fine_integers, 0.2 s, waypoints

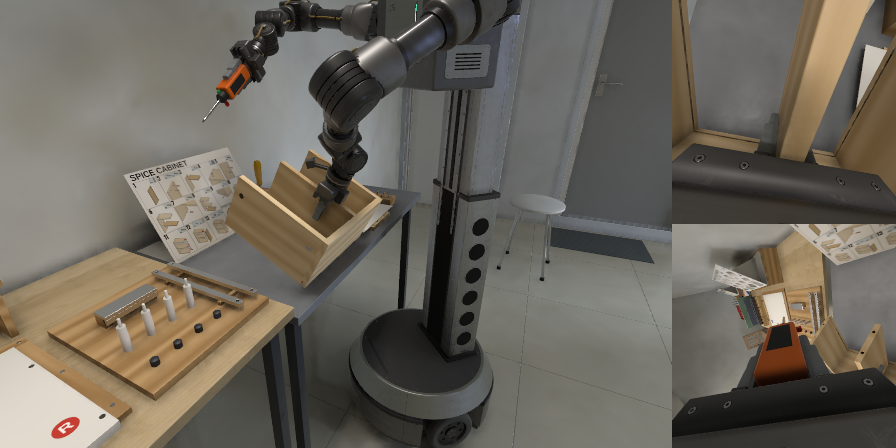R 582 -161 1243, 58 58 -57, -41 -40 -82, 42. L 393 39 887, 35 -34 -87, -70 -71 0, 16. Base. Camera 603 980 1279, -24 -88 -40, -96 28 -3
58244,-16128,124251,-20434,8481,-4378,4181,39255,3892,88693,26569,-10865,6891,1588,0,0,0

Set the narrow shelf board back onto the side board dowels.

58006,-16150,124425,-20410,8464,-4413,3193,38796,3908,89788,25547,-10357,8732,0,-8,0,1
